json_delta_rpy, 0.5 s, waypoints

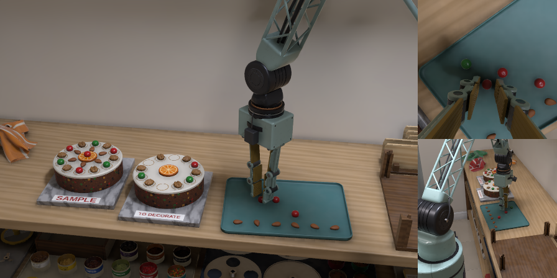R 474 531 39, 0 0 -100, -64 -77 0, 31. Camera -780 504 883, 87 12 -48, 13 -99 0

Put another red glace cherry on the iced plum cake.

{"arm": {"position": {"x": 0.0, "y": 0.0, "z": -9.0}, "rotation": {"roll": 0.2, "pitch": -0.2, "yaw": 0.0}, "grip": 0.09}}
